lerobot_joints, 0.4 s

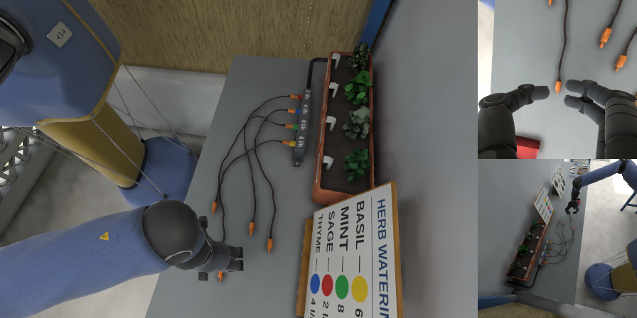R joints 117 74 -126 107 -79 4 114, 629 -599 78, 0 0 -100, 99 11 0, 24, tips 0 -25 159, 15 22 160, -15 22 160. Torso joints 669. Base. Camera 770 -655 785, -13 46 -88, 99 9 -10
{"j1.pos": 116.7, "j2.pos": 73.8, "j3.pos": -125.5, "j4.pos": 106.5, "j5.pos": -79.0, "j6.pos": 3.9, "j7.pos": 114.3, "grip.pos": 16, "thumb_x.pos": 0.0, "thumb_y.pos": -24.5, "thumb_z.pos": 159.1, "index_x.pos": 15.2, "index_y.pos": 22.1, "index_z.pos": 159.8, "middle_x.pos": -15.2, "middle_y.pos": 22.4, "middle_z.pos": 160.5, "t1.pos": 668.6, "forward.pos": 0.0, "left.pos": 0.0, "turn_left.pos": 0.0}

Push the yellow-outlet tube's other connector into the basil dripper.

{"j1.pos": 115.4, "j2.pos": 73.6, "j3.pos": -125.6, "j4.pos": 105.9, "j5.pos": -77.8, "j6.pos": 3.4, "j7.pos": 114.2, "grip.pos": 16, "thumb_x.pos": 0.0, "thumb_y.pos": -24.5, "thumb_z.pos": 159.1, "index_x.pos": 15.2, "index_y.pos": 22.0, "index_z.pos": 160.6, "middle_x.pos": -15.2, "middle_y.pos": 22.4, "middle_z.pos": 160.4, "t1.pos": 668.5, "forward.pos": 0.0, "left.pos": -0.1, "turn_left.pos": 0.0}
